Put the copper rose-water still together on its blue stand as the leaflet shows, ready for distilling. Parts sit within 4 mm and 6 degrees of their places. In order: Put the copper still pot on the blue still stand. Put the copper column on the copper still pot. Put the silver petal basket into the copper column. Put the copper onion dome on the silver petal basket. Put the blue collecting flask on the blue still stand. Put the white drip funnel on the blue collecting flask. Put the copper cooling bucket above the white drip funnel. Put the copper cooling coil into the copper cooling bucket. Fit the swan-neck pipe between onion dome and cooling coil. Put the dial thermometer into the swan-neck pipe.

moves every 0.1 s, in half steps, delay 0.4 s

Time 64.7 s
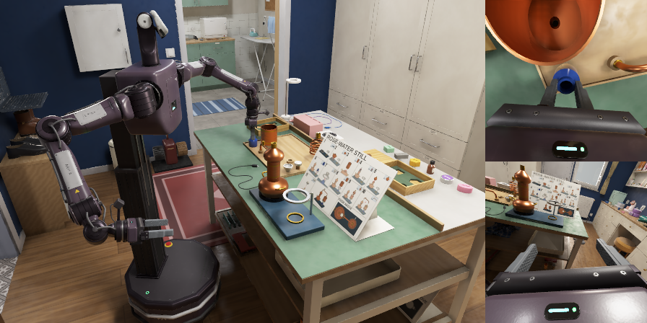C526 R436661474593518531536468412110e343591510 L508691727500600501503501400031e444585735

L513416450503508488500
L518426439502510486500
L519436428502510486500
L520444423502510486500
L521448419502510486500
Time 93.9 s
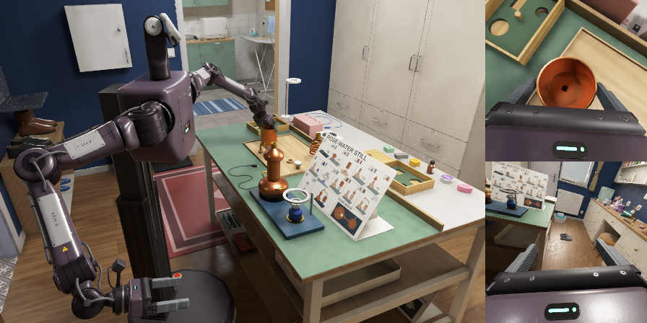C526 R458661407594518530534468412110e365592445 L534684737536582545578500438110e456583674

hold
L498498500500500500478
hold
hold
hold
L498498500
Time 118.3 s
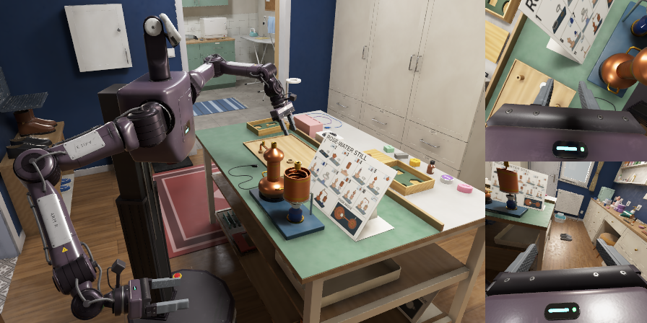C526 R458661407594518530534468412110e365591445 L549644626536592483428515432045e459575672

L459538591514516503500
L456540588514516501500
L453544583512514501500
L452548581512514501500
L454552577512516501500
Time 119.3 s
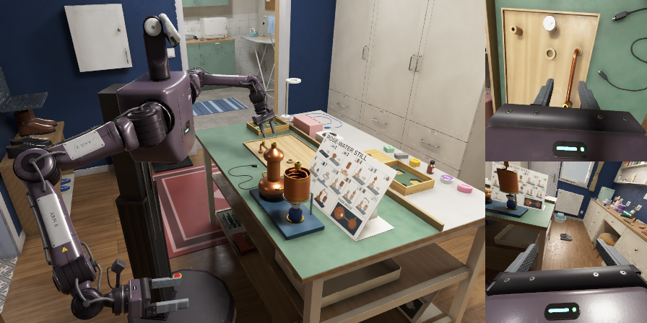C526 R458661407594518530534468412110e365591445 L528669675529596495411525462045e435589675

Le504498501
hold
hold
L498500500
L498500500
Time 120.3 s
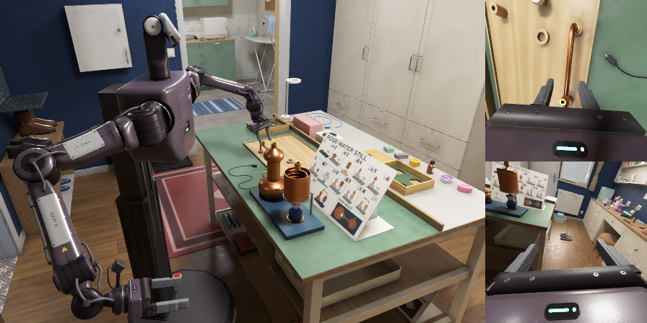C526 R458661407594518530534468412110e365591444 L525680681529596496410526465045e437586676

L507532498500500500500
L504518499
L500508500
L498500500
hold
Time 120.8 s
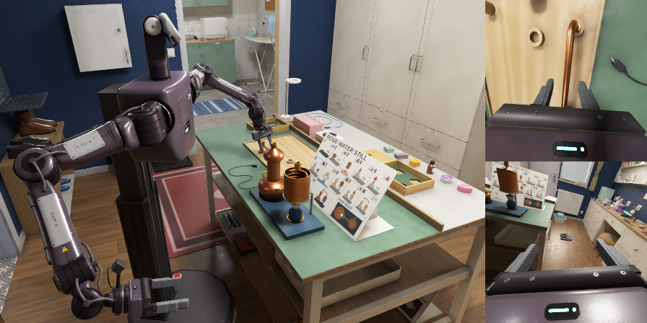C526 R458661407594518530534468412110e365591444 L528692679529596496410526465045e446584675

hold
hold
hold
L500498498
hold
L499500498
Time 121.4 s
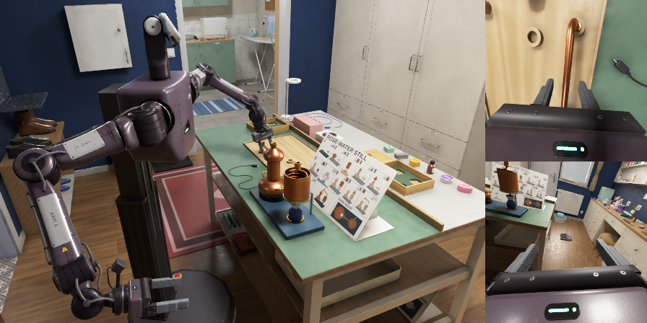C526 R458661407594518530534468412110e365591444 L528693679529596496410526465045e447584675

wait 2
L498498501500500500460
L498498501500500500460
L498498500500500500460
hold
L500498500500500500462
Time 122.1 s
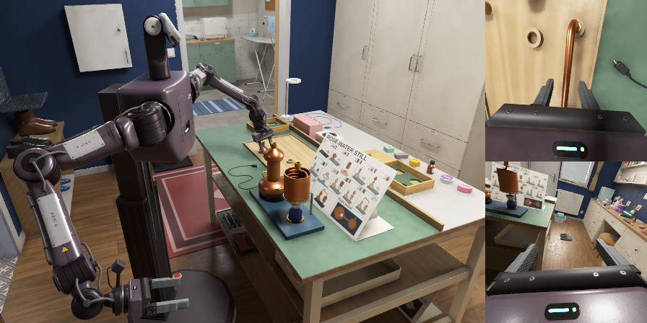C526 R458661407594518530534468412110e365591444 L528693679529596496410526465045e447584675

hold
L498500500
hold
hold
hold
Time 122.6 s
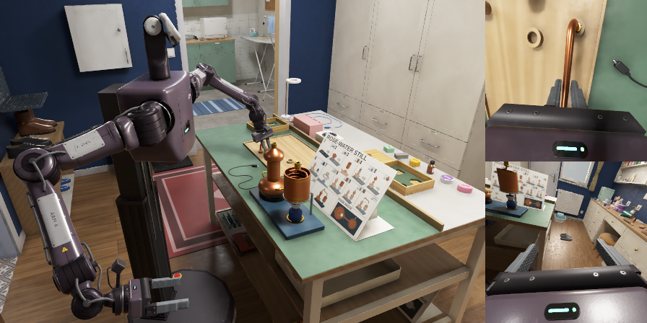C526 R458661407594518530534468412110e365591444 L529693679529596496410526465011e447584675

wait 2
L498478500
L499454498
L507436481500500498500
L515430464
L523428446503500497500
L529432433503500497500
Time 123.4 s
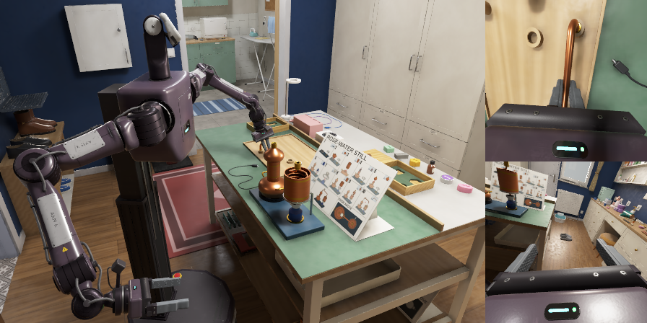C526 R458661407594518530534468412110e365591444 L528690679529596496410526465011e444584676

L533436426503500497500
L531438423501500494500
L527440422501500494500
L525442422501500496500
L524444419501500496500
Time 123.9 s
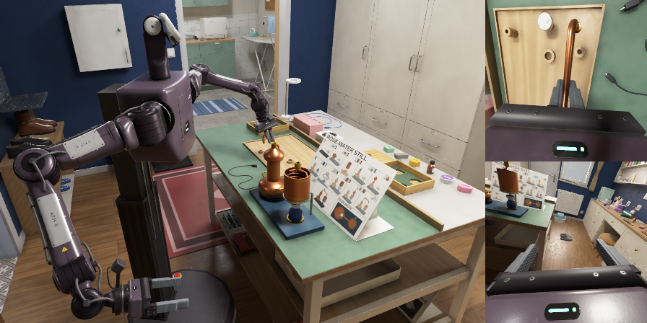C526 R458661407594518530534468412110e365591444 L534671666531595498411529465011e443583676

L522446417499500496500
L519446414
L515446413499502498500
L511448412
L509450414498500500500e557466479
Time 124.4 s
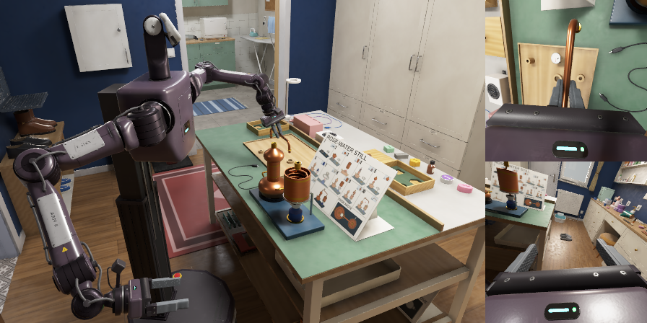C526 R458661407594518530534468412110e365591444 L542655643536593500412533465011e453580674

L505450413496500501500e558458473
L503450410e559462469
L499454411498500501500e563464460
L496456408497500503500e558448455
L492456407497502503500e550430448
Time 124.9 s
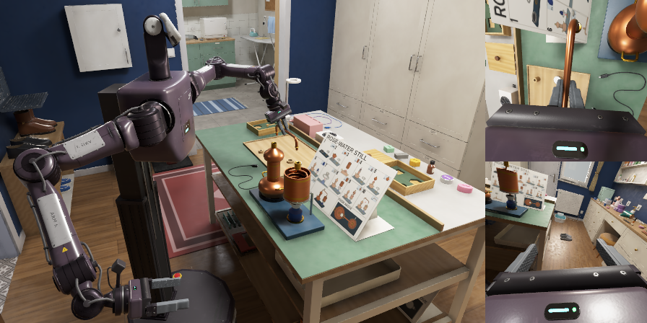C526 R458661407594518530534468412110e365591444 L546641619537593498413534465011e468572669

L487456408499502504500e541418440
L483458409499500504500e535416430
L481462409499500506500e530424427
L479466408499500506500e523428423
L477472410501500506500e523444421
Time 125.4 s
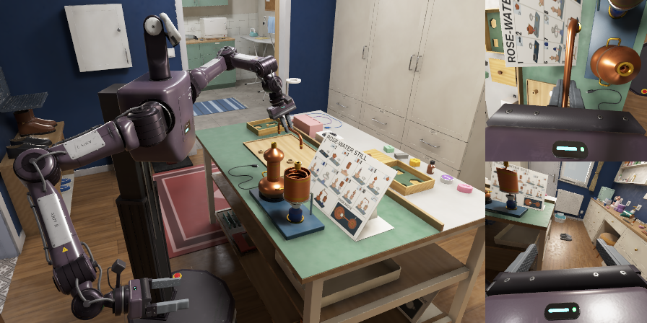C526 R458661407594518530534468412110e365591444 L545628593534594496412531465011e483556655

L477484416e528468427
L477496424500502502500e526482436
L485512453
L492522482
L496516499
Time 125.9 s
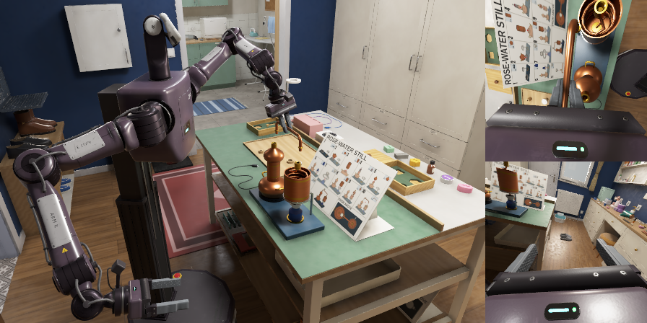C526 R458661407594518530534468412110e365591445 L540620567529596497410526464011e491539634

hold
hold
hold
hold
hold
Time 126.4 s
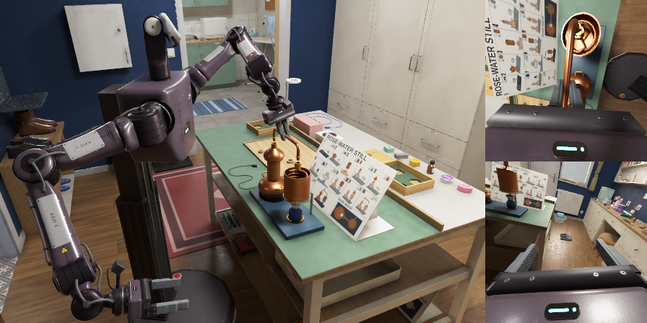C526 R458661407594518530534468412110e365591445 L538623558529596496410526465011e494539628

hold
L499498506
hold
L497498503
hold
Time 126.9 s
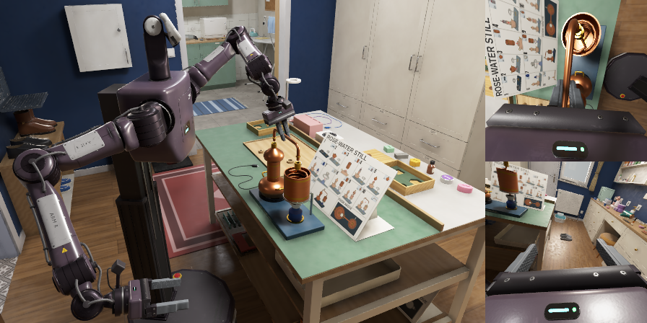C526 R458661407594518530534468412110e365591445 L538623558529596496410526465011e494539628

hold
L498500501500498500500
L498506501
L498510500500498500500
L498510501
L497508503
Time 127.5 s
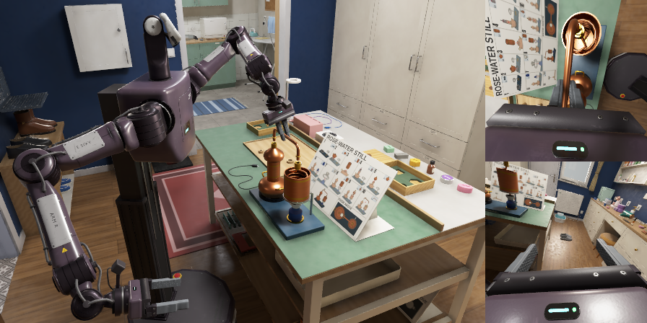C526 R458661407594518530534468412110e365591445 L537623558529596496410526464011e494539628

L497508503
L497508503
L497508503
L500508502
L500510502
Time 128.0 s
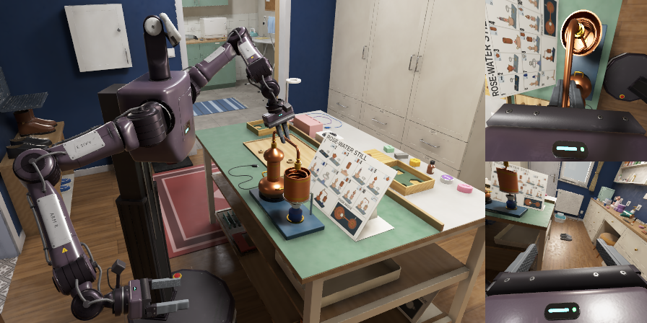C526 R458661407594518530534468412110e365591445 L537626558529596497410526464011e495540628

L497508503
L497502503
L497498503
hold
hold
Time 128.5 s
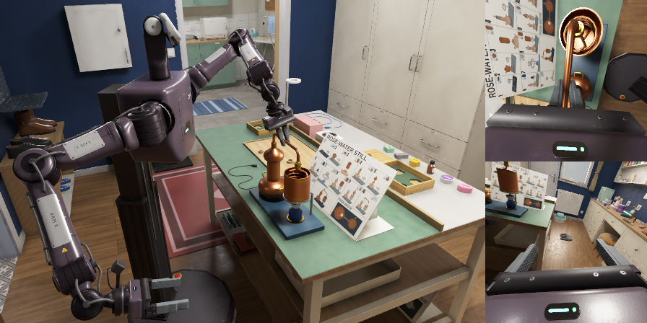C526 R458661407594518530534468412110e365591445 L537629558529596497410526464011e496541628

L500498502
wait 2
L498498501500500500540
L497498503500500500540
L497500503500500500540
L498500501500500500540
L500498502500500500540
L499498504500500500540
L497498503500500500540
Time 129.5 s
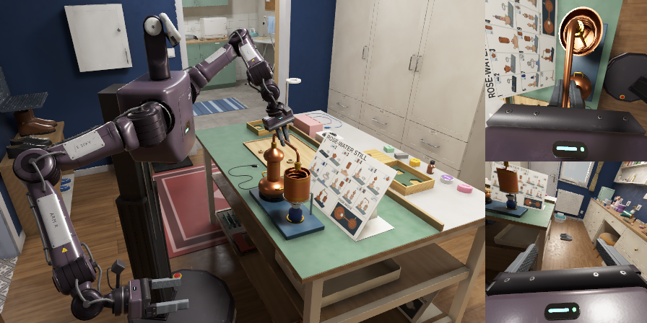C526 R458661407594518530534468412110e365591445 L537629558529596497410525464011e496541628

L497500503500500500540
hold
hold
L498498501
hold
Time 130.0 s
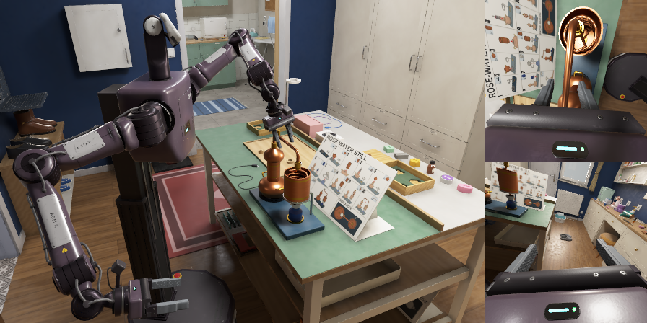C526 R458661407594518530534468412110e365591445 L537629558528596497410525464055e496541628

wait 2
L493472504
L486442507498498500500
L486422517496494499500e462462520
L490416533494490501500e448458527
L505432555491486502500e453480542
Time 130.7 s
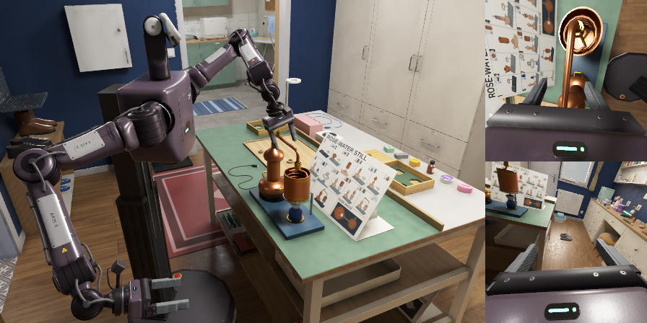C526 R458661407594518530534468412110e365591445 L537626558528596497410525464069e495540628

L523460576491484502500e461500552
L536492587491482502500e470516556
L540518590489480502500e478532556
L538534588490482500500
L533542586490482498500
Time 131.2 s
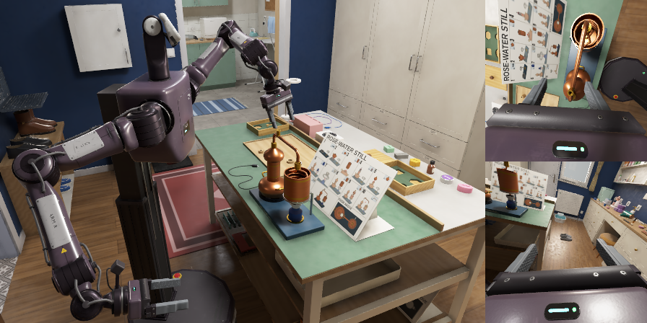C526 R457661407594518530534468412110e365591445 L538608569529596494415522453069e483534639

L527550585490482498500
L525556582490482498500
L524558580490480498500
L520562579490480498500e479566542
L516564578490482498500e475576543
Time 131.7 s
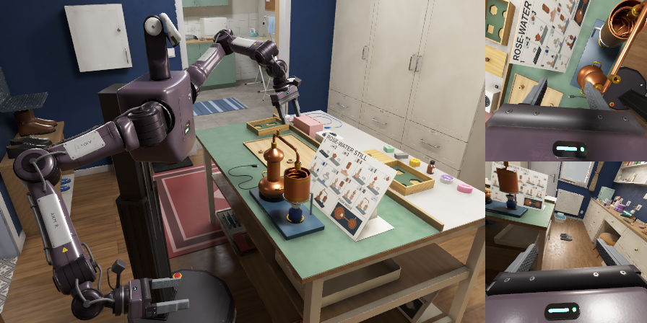C526 R458661407594518530534468412110e365591445 L548618593530595489424516437069e477547655

L512566577490482498500e471570536
L511566575491482496500e466562531
L509568574491482496500e465556526
L507570574491482496500e464544522
L506572569491482496500e467536517
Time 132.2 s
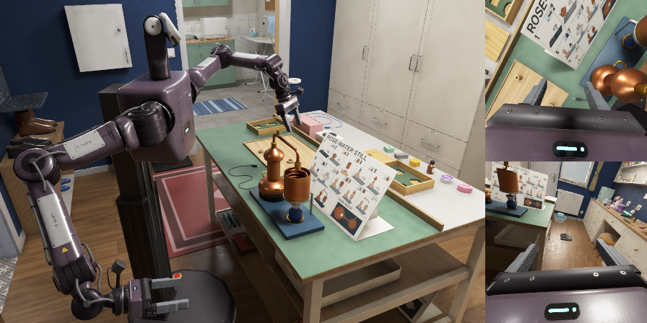C526 R458661407594518530534468412110e365591444 L554636615533593486437511423069e470565667

L504574567491482494500
L503576564491480494500
L503578563491480494500
L506580559491482494500
L509584549491486494500
